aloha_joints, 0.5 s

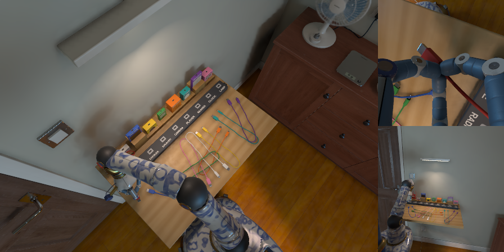R joints 1 34 21 76 3 94 32, 473 145 65, -43 13 -89, 87 -21 -45, 1, tips 0 -8 131, 9 2 133, -8 2 133. Torso joints 395. Base. Camera 236 71 1052, 26 -29 -92, -73 -68 0
[0.023, 0.599, 0.374, 1.319, 0.058, 1.639, 0.564, 0.01, 0.000, -0.008, 0.131, 0.009, 0.002, 0.133, -0.008, 0.002, 0.133, 0.395, 0.000, 0.000, 0.000]

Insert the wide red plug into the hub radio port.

[0.052, 0.063, 0.343, 1.927, -0.151, 0.776, 0.522, 0.03, 0.000, 0.003, 0.122, -0.011, -0.007, 0.116, 0.014, -0.008, 0.115, 0.395, 0.000, 0.000, 0.000]
